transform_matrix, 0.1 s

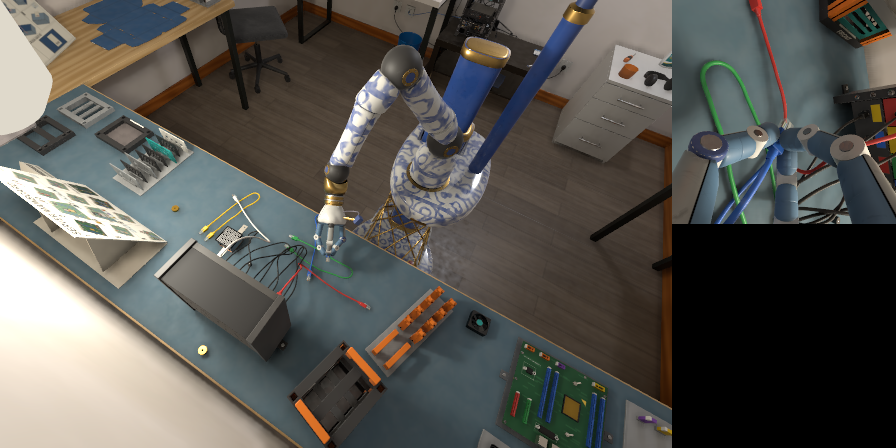R 504 -182 84, 71 28 -64, 62 -69 39, 5, tips 0 -13 146, 4 2 143, -10 9 146. Base. Camera 906 -22 953, -49 -18 -85, -44 89 7
matrix: 0.331 0.618 0.714 0.504 0.671 -0.686 0.283 -0.182 0.664 0.385 -0.641 0.084; gripper: 0.005; thumb: 0.000 -0.013 0.146; index: 0.004 0.002 0.143; middle: -0.010 0.009 0.146
base: 0.000 0.000 0.000

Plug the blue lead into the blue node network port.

matrix: 0.390 0.570 0.723 0.480 0.611 -0.747 0.260 -0.199 0.689 0.340 -0.640 0.124; gripper: 0.000; thumb: 0.000 -0.002 0.140; index: -0.003 -0.002 0.138; middle: 0.003 -0.003 0.137
